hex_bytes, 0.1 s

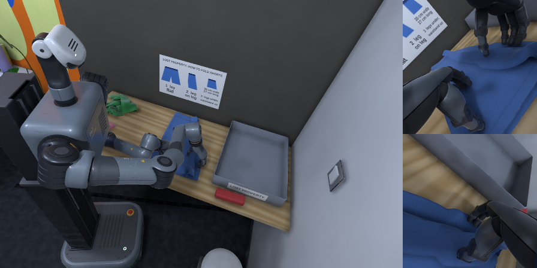R 86 921 769, -36 92 12, 88 38 -28, 63, tips 17 7 124, 27 86 125, 6 86 125, -16 86 121. L -71 934 778, 0 100 1, -54 1 -84, 80, tips 16 2 124, 28 -95 125, 6 -95 124, -17 -95 121. Base. Camera 954, 9 69 72, 99 -14 0

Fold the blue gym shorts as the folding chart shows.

8008008008008008005748008008008008008008008008008008008008007FB7EA7FF80181D2A880080080080380D80080080C809800800800800800800
